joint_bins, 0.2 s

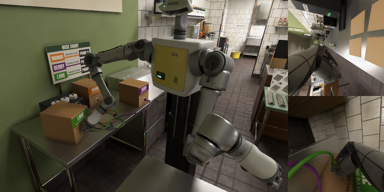R joints 45 69 -112 120 -25 -71 78, 467 -352 58, 32 -54 -78, 86 51 0, 5, tips 16 37 133, 17 67 135, 7 48 68, -11 47 60. L joints 19 4 31 116 -72 -114 -7, 294 537 275, -69 14 -71, -19 -98 -1, 14, tips 15 -30 134, 17 -72 135, 7 -47 80, -11 -43 71. Torso joints 865. Base. Camera 826 559 709, -63 -66 -41, -73 68 2

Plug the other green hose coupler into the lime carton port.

128 130 129 125 127 133 129 0 128 129 128 128 129 129 128 128 128 128 128 128 128 128 128 128 128 128 128 32 128 128 128 128 128 128 128 128 128 128 128 128 128 128 128 128
